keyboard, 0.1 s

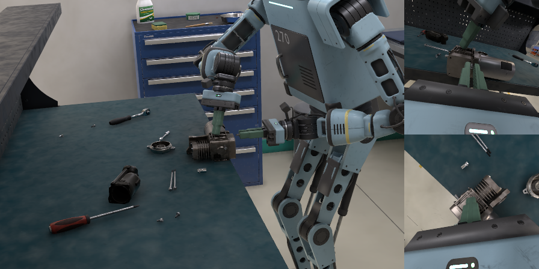R 11 607 1688, -21 90 -39, -90 -2 44, 0. L 96 636 1727, -99 1 -11, -11 1 99, 9. Base. Camera 697, -2 34 94, 100 5 0

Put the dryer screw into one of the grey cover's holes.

R> f1 L> a2 s1 e1 x8
